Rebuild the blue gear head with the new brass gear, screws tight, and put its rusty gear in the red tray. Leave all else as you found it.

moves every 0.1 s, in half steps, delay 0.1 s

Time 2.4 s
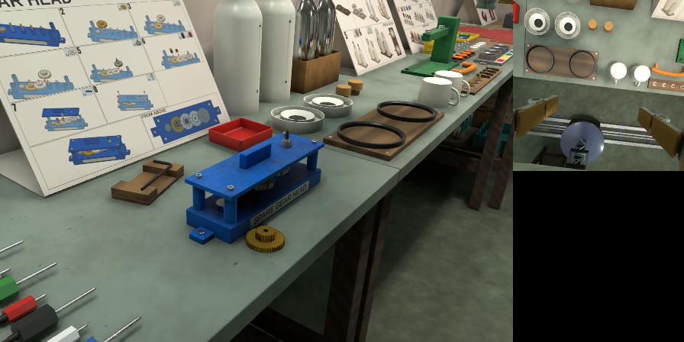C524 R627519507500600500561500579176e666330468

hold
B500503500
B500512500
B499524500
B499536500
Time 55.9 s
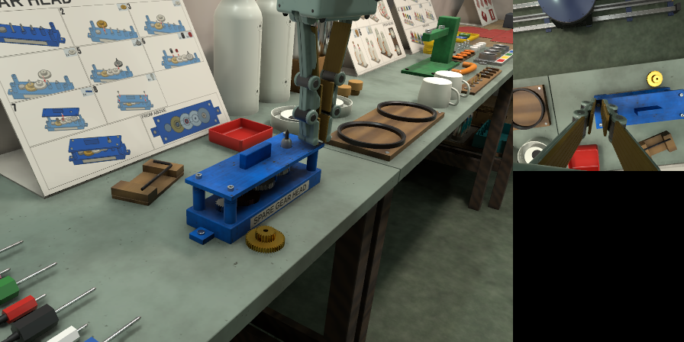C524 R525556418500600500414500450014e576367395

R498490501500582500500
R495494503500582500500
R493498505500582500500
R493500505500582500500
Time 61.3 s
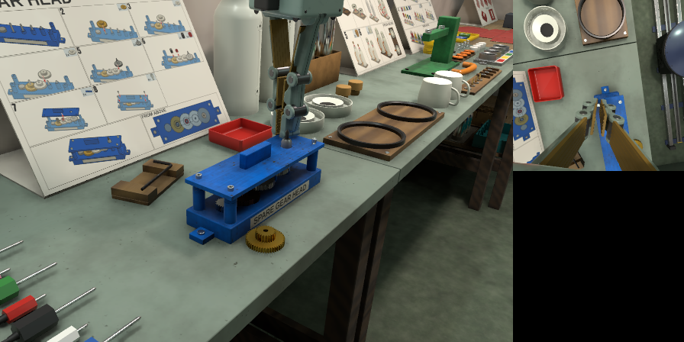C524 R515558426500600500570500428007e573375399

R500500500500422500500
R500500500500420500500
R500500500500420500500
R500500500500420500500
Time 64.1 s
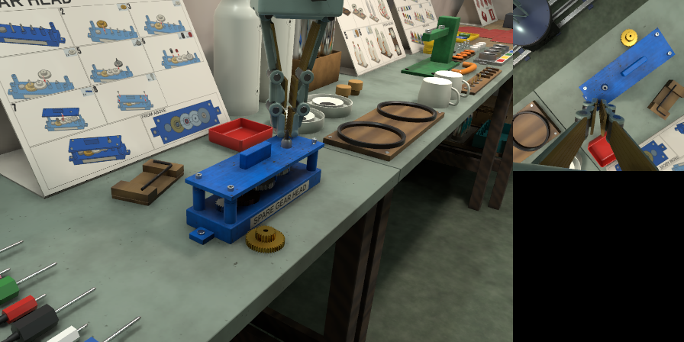C524 R515558426501600500404501471007e573375399

R500502500501420502500
R500502500500430500510
R500502500499460498507
hold
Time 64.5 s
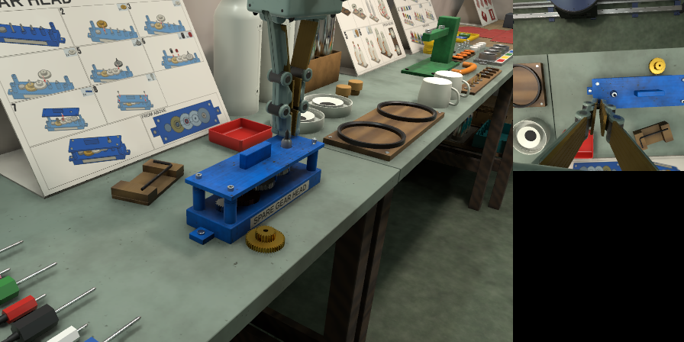C524 R515558426500600500433500425009e573375398

hold
R500500500
hold
hold
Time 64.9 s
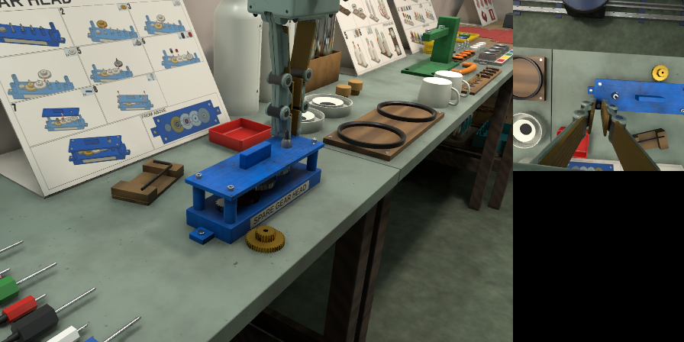C524 R515558426500600500434500425014e573375398

hold
R500500500500534500500
R500500500500566500500
R500500500500580500500
R500500500500580500500
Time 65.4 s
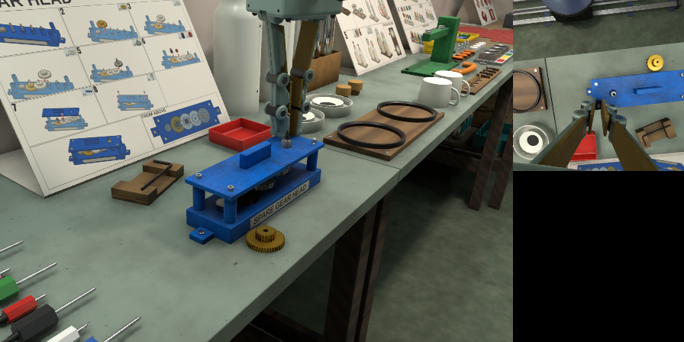C524 R515558426500600500414500449014e573375398

R500500500500580500500
R500500500500580500500
R500500500500580500500
R500500500500580500500
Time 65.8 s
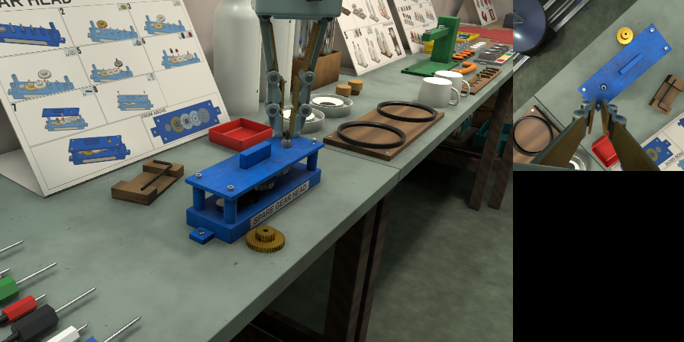C524 R515558426500600500400500507014e573375398

R500500500500580500500
R500500500500580500500
R500500500500580500500
R500500500500578500500
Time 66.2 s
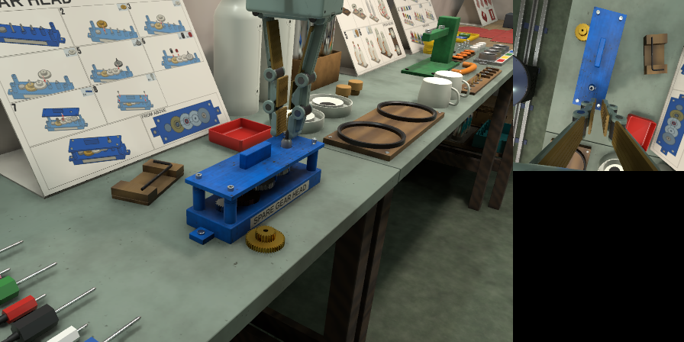C524 R515558426500600500422500563014e573375399

R500500500500580500500
R499500498500580500500
R499500498500580500500
R500500500500578500500
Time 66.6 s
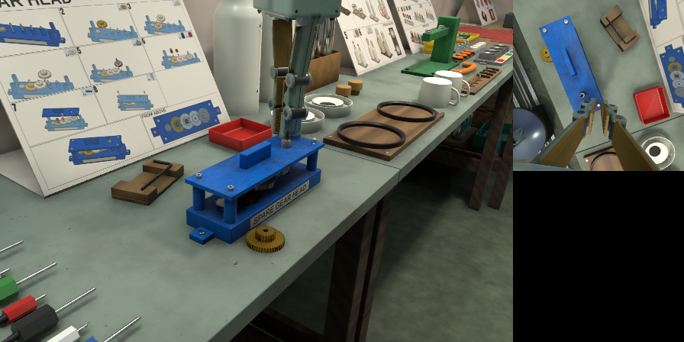C524 R515558426500600500472500596014e573375398

R500500500500578500500
R500500500500580500500
R500500500500580500500
R500500500500580500500
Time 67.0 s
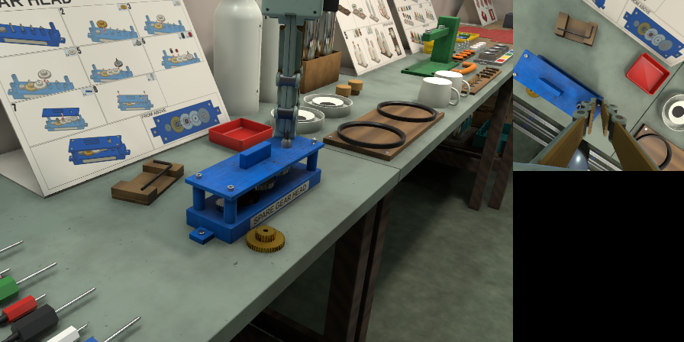C524 R515558426500600500532500595014e573375398

R500500500500580500500
R500500500500580500500
R500500500500578500500
R500500500500578500500
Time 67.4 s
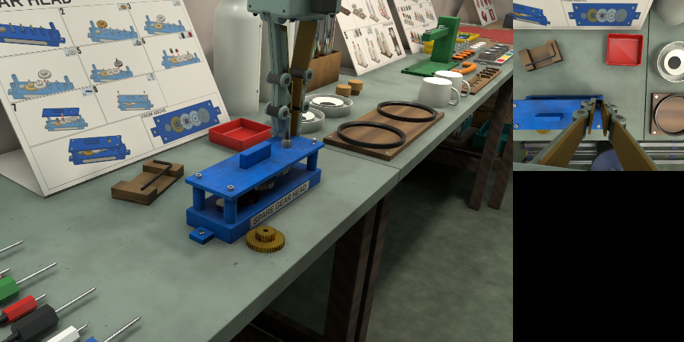C524 R515558426500600500580500560014e573375398

R500500500500580500500
R500500500500580500500
R500500500500580500500
R500500500500580500500
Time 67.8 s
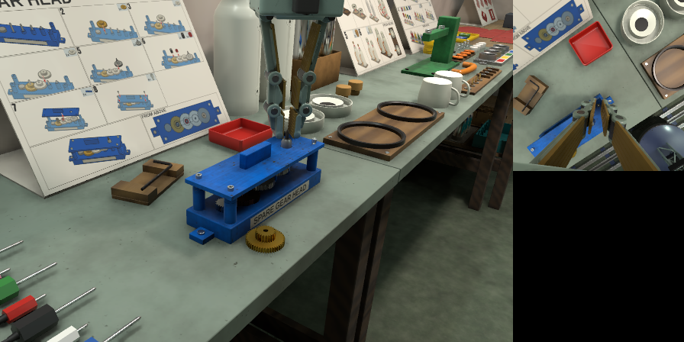C524 R515558426500600500600500504014e573375398

R500500500500580500500
R500500500500580500500
R500500500500578500500
R500500500500578500500
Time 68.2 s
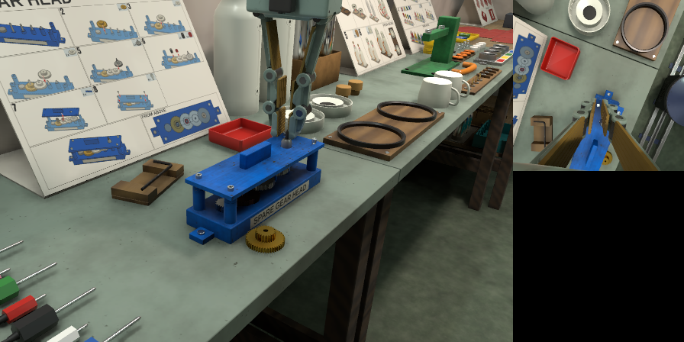C524 R515558426500600500584500446014e573375398

R500500500500580500500
R500500500500580500500
R500500500500580500500
R500500500500580500500
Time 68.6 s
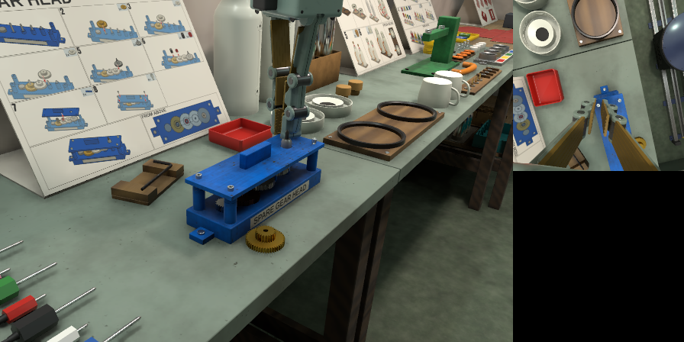C524 R515558426500600500538500408014e573375398

R500500500500578500500
R500500500500570500500
R500500500500540500500
hold
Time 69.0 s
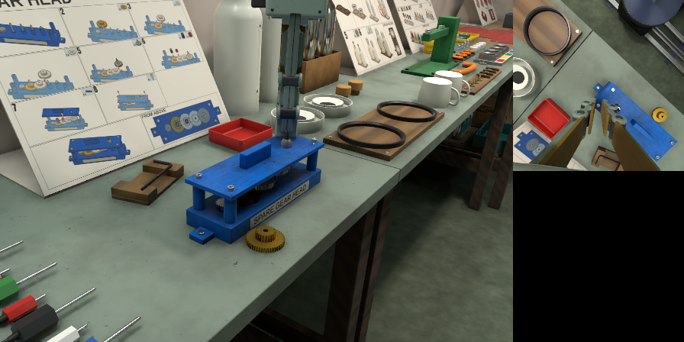C524 R515558426500600500485500401014e573375399

hold
R500500500500498500493
hold
hold
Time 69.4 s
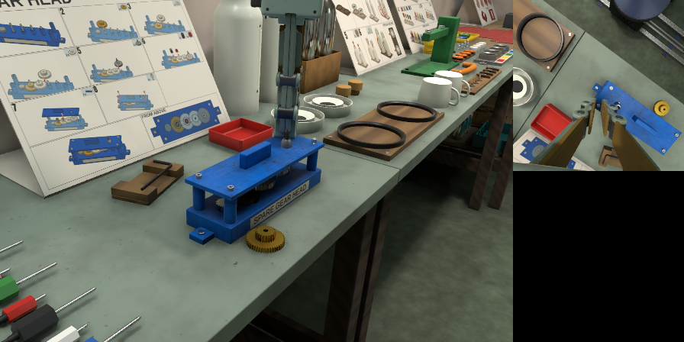C524 R515558426500600500484500401009e573375399

hold
hold
R500500500500500500497
hold
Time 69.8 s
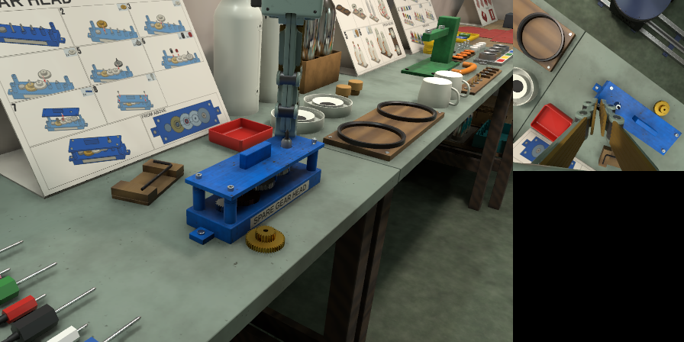C524 R515558426500600500484500401007e573375399

hold
R500500500500466500500
R500500500500434500500
R499500498500420500500
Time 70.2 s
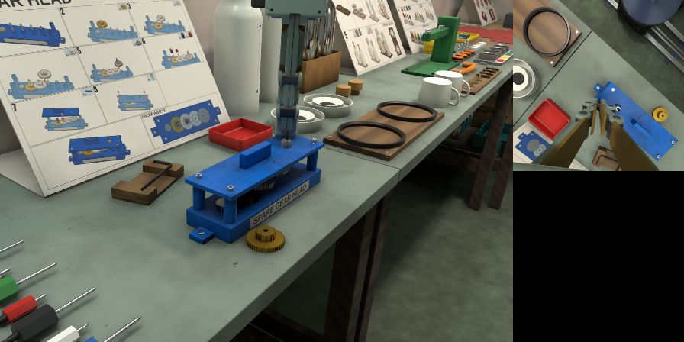C524 R515558426500600500509500400006e573375399

R499500498500420500500
R500500500500420500500
R500500500500420500500
R500500500500420500500
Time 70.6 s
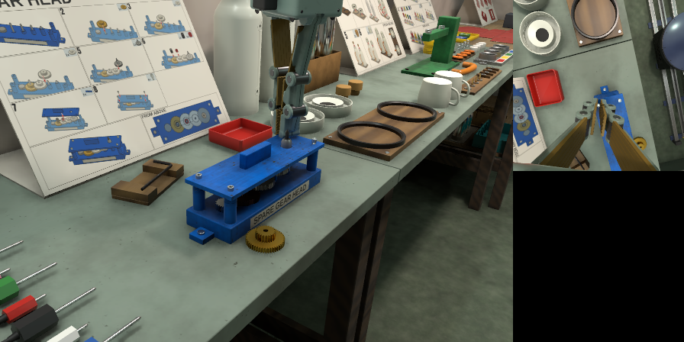C524 R515558426500600500564500423006e573375398

R500500500500420500500
R500500500500420500500
R499500498500420500500
R499500498500420500500
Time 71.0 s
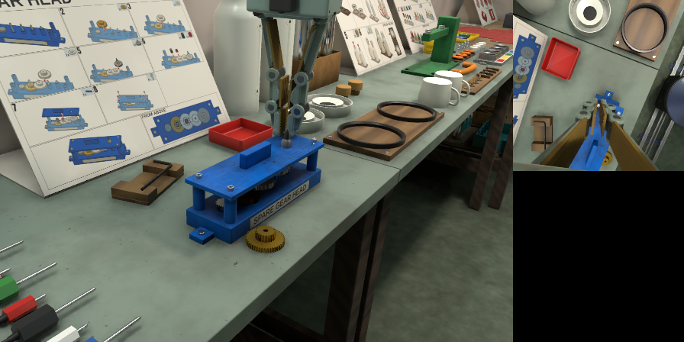C524 R515558426500600500596500474006e573375398

R500500500500422500500
R500502500500422500500
R500502500499420498500
R499502498499420498500
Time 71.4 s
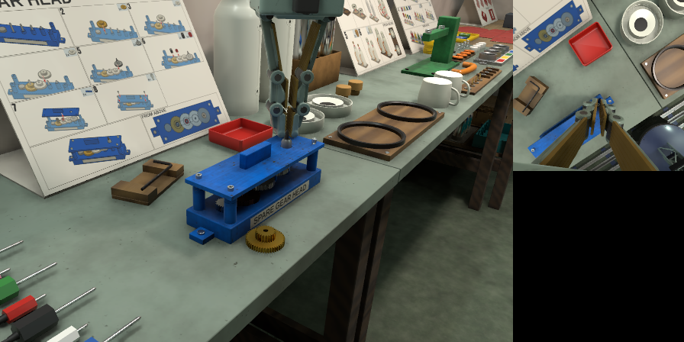C524 R515558426500600500594500533006e573375399

R499502498500420500500
R500502500501422502500
R500502500500420500500
R500502500500420500500
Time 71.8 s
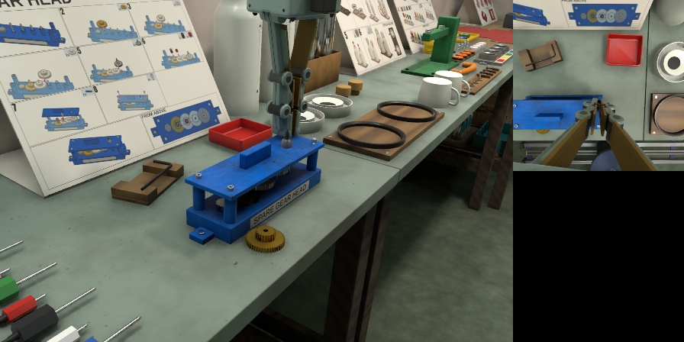C524 R515558426500600500559500581006e573375398

R500502500500420500500
R500502500500420500500
R500502500500420500500
R500502500500420500500
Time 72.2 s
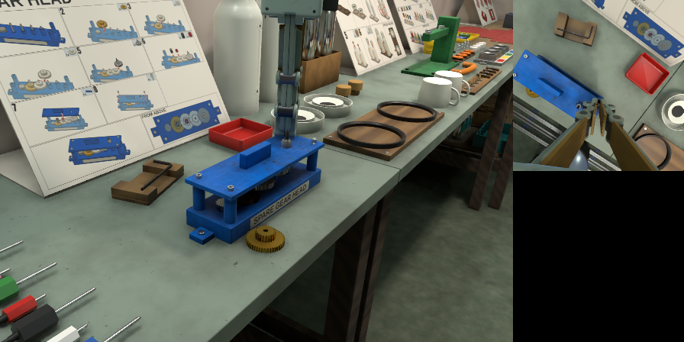C524 R515558426500600500502500600006e573375399

R500502500500420500500
R500502500500422500500
R500502500500422500500
R500502500500420500500
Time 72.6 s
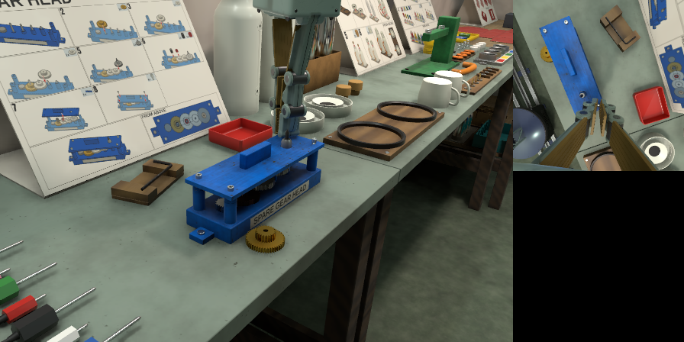C524 R515558426500600500445500584006e573375399

R500502500500420500500
R500502500500420500500
R500502500500420500500
R500502500500420500500
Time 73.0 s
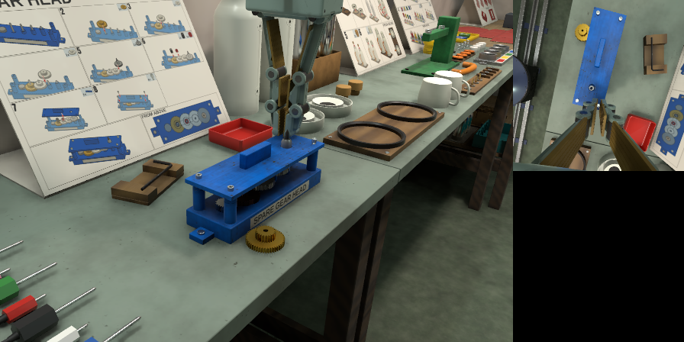C524 R515558426500600500407500537006e573375399

R500502500500420500500
R500502500500422500500
R500502500500422500500
R500502500500420500500
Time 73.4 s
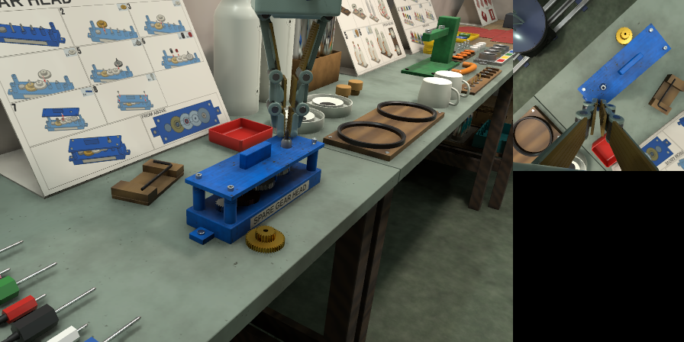C524 R515558426500600500402500478006e573375398

R500502500500420500500
R500502500500420500500
R500502500500430500508
R500502500500460500500
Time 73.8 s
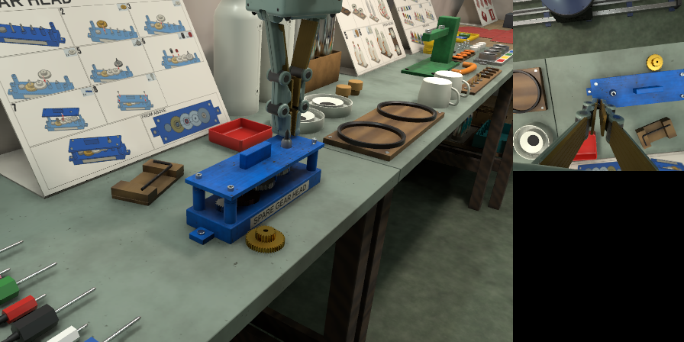C524 R515558426500600500430500428007e573375398

hold
hold
hold
hold
R500500500500534500500
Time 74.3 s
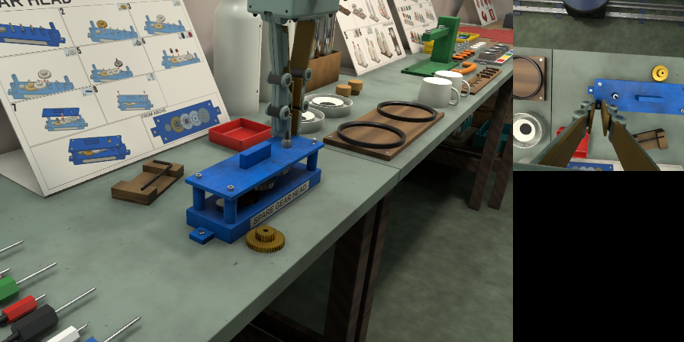C524 R515558426500600500434500424015e573375398

R500500500500568500500
R500500500500580500500
R500500500500580500500
R500500500500580500500
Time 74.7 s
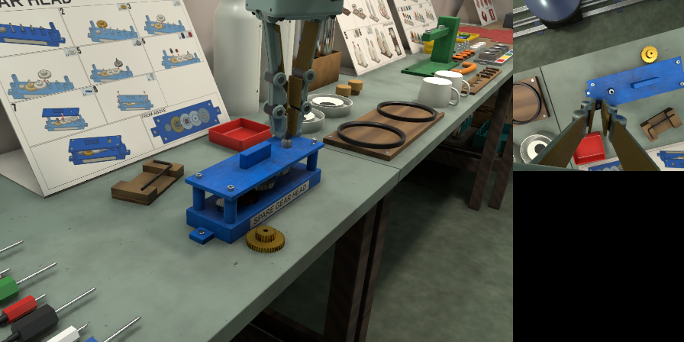C524 R515558426500600500407500463015e573375398

R500500500500580500500
R500500500500580500500
R500500500500580500500
R500500500500578500500
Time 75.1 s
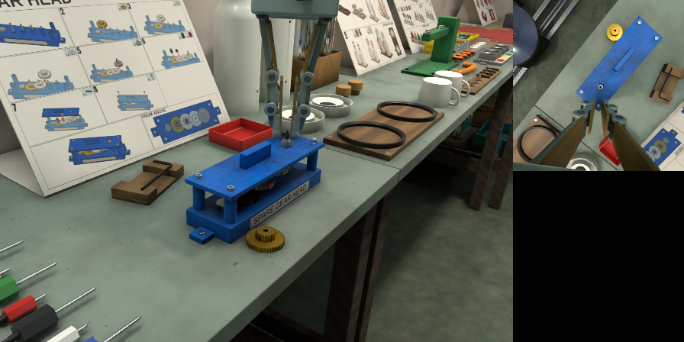C524 R515558426500600500403500523015e573375399

R500500500500578500500
R500500500500580500500
R500500500500580500500
R500500500500578500500
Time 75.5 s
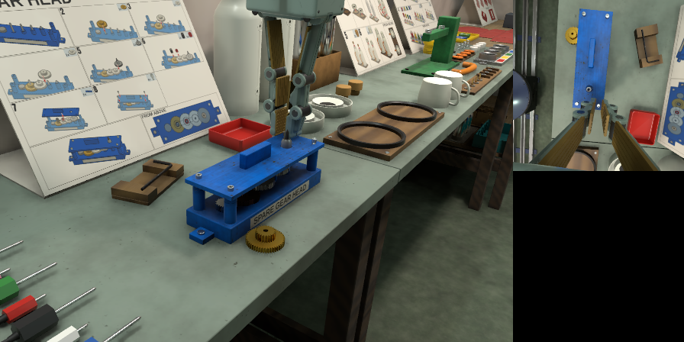C524 R515558426500600500433500574015e573375399

R500500500500580500500
R500500500502580499500
R500500500502580499500
R499500498500578500500
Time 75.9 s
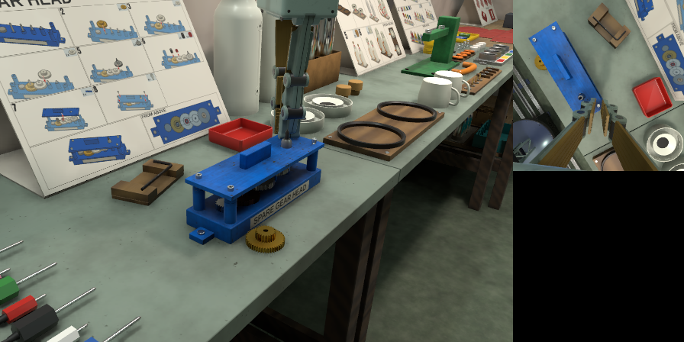C524 R515558426500600500487500599015e573375398

R500500500500578500500
R500500500500580500500
R500500500500580500500
R500500500500580500500
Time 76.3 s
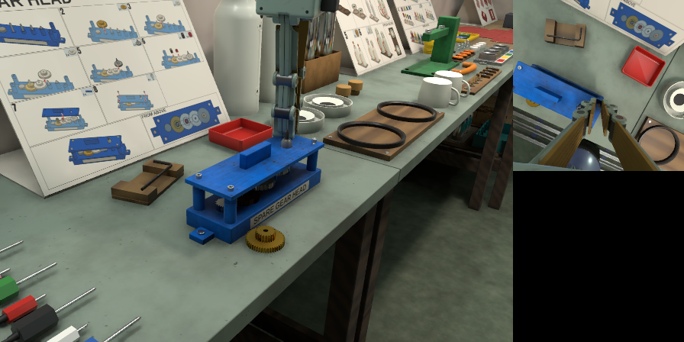C524 R515558426500600500546500589015e573375398

R500500500500580500500
R500500500500580500500
R500500500500580500500
R500500500500578500500
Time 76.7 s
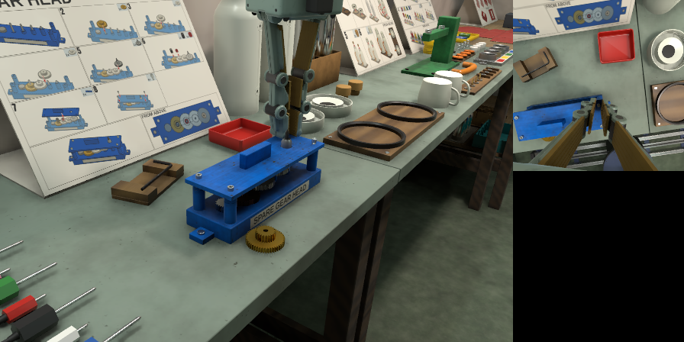C524 R515558426500600500588500547015e573375398

R500500500500578500500
R500500500500580500500
R500500500500580500500
R500500500500580500500
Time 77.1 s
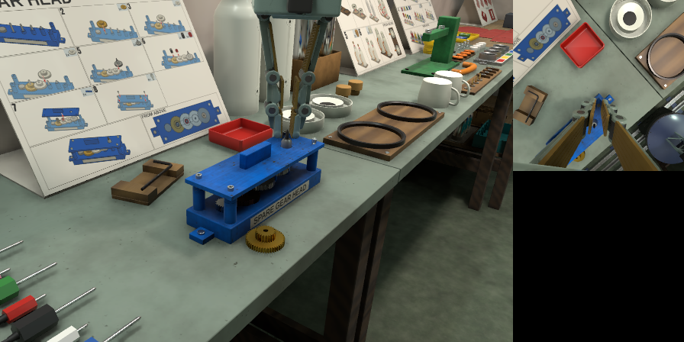C524 R515558426500600500599500488015e573375399

R500500500500580500500
R500500500500580500500
R500500500500578500500
R500500500500578500500
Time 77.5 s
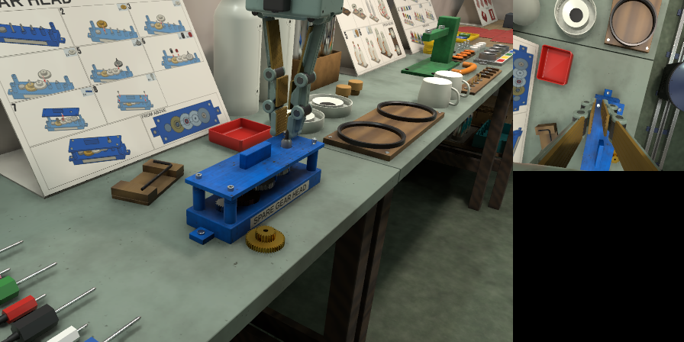C524 R515558426500600500575500434015e573375399

R500500500500580500500
R500500500500580500500
R500500500500578500500
R500500500500580500500
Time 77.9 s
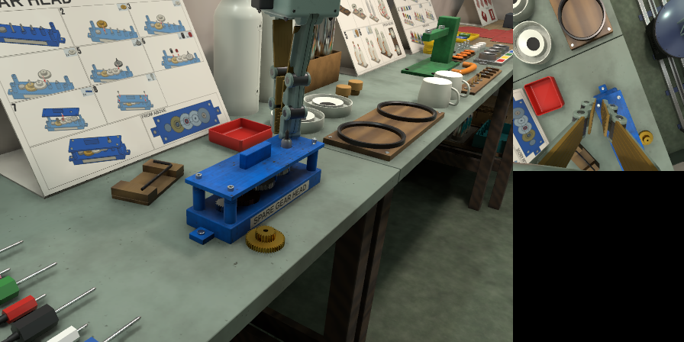C524 R515558426500600500524500403015e573375399

R500500500500570500500
R500500500502538499500
R500500500502510499500
R499500498500500500500
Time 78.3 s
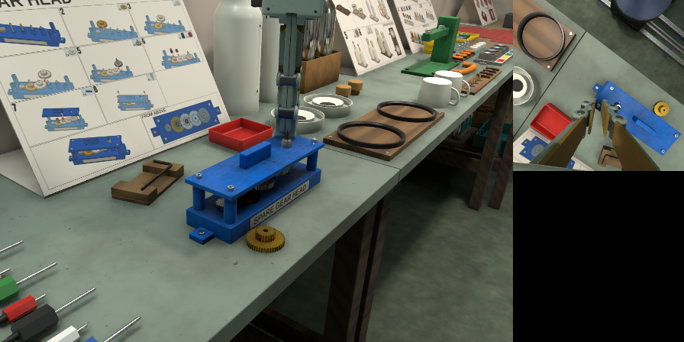C524 R515558426500600500484500401015e573375398

R500500500500500500492
hold
hold
hold
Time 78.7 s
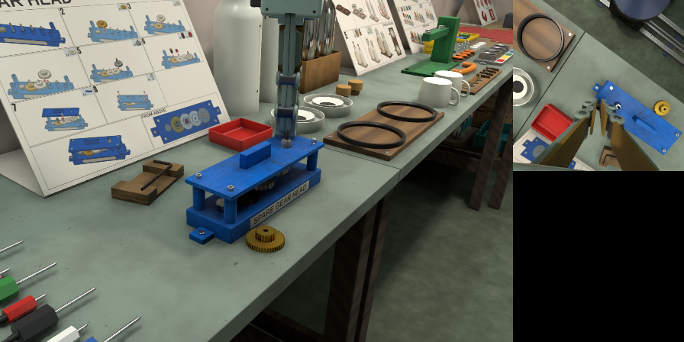C524 R515558426500600500484500401007e573375398

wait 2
R500500500500466500500
R500500500500432500500
R500500500500420500500
R500500500500420500500
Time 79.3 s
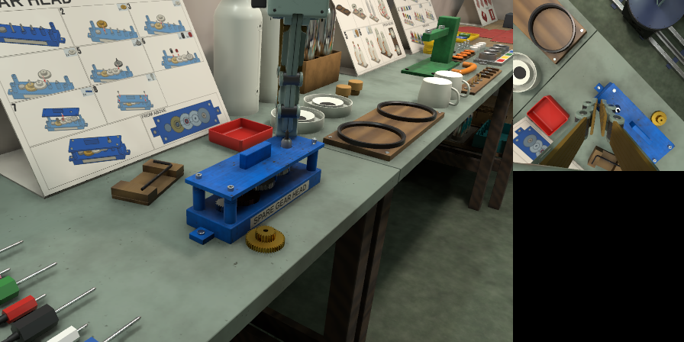C524 R515558426500600500516500401007e573375398

R500500500500420500500
R500500500500420500500
R500500500500420500500
R500500500499420498500
